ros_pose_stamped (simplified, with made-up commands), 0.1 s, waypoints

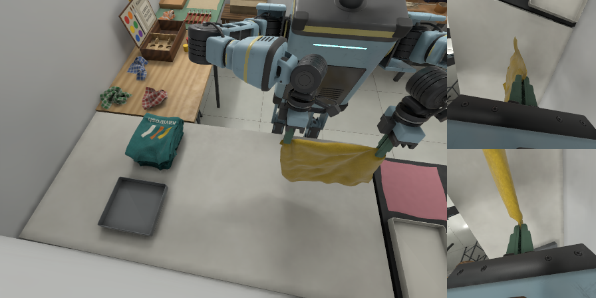R 446 -138 1192, 22 -1 -98, 98 -1 22, 2. L 446 124 1188, 21 -1 -98, 98 1 21, 3. Base. Camera 838 -240 1741, -50 -13 -86, -19 98 -3
right_pose: {position: {x: 0.4463, y: -0.1378, z: 1.1924}, orientation: {x: 0.708, y: 0.698, z: 0.073, w: 0.080}}
right_gripper: {position: 0.0023}
left_pose: {position: {x: 0.4456, y: 0.1242, z: 1.1876}, orientation: {x: 0.702, y: 0.705, z: 0.069, w: 0.079}}
left_gripper: {position: 0.0029}
base: {forward: 0.0000, left: 0.0000, turn_left: 0.000}

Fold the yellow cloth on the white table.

right_pose: {position: {x: 0.4478, y: -0.1392, z: 1.1908}, orientation: {x: 0.709, y: 0.697, z: 0.073, w: 0.079}}
right_gripper: {position: 0.0028}
left_pose: {position: {x: 0.4466, y: 0.1230, z: 1.1868}, orientation: {x: 0.702, y: 0.704, z: 0.069, w: 0.078}}
left_gripper: {position: 0.0047}
base: {forward: 0.0011, left: -0.0014, turn_left: 0.000}
